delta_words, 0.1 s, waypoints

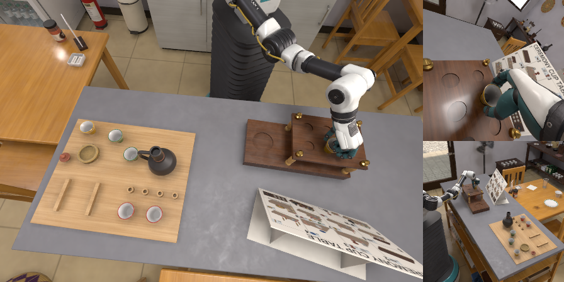R 443 613 258, 0 100 0, 56 0 -83, 48, tips 15 13 124, 24 77 126, 6 77 125, -10 42 56, -22 42 51. Base. Camera 791, 2 91 40, 100 -3 0

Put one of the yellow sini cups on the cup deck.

R up 1 tipaway 0 open 18t500492500i500510500m500510500r500499503l501498502 B499500500
